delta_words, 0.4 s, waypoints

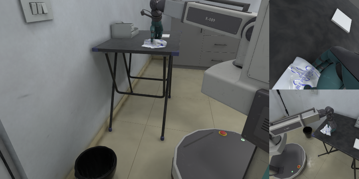R 118 235 1178, -15 94 -30, 27 34 90, 41, tips 15 20 122, 21 78 123, 4 73 123, -13 77 119, -27 79 107. Camera 1013, -1 46 89, 100 2 0

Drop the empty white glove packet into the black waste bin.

R down 1 tipaway 0 close 3t500500500i500500500m500492500r500501500l500500500
